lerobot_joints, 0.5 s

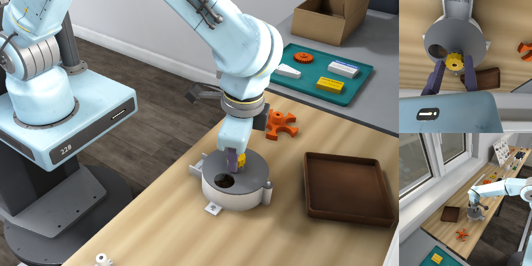R joints 0 37 4 86 -21 67 -31, 625 29 79, 0 0 -100, -31 95 0, 40. Torso joints 361. Camera 857 -409 518, -45 62 -64, 81 59 0
{"j1.pos": -0.5, "j2.pos": 36.7, "j3.pos": 3.9, "j4.pos": 86.3, "j5.pos": -20.9, "j6.pos": 66.8, "j7.pos": -31.5, "grip.pos": 56, "t1.pos": 361.0}

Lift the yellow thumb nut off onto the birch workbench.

{"j1.pos": -10.0, "j2.pos": 39.7, "j3.pos": -12.8, "j4.pos": 81.3, "j5.pos": -10.0, "j6.pos": 70.3, "j7.pos": 22.4, "grip.pos": 56, "t1.pos": 361.1}
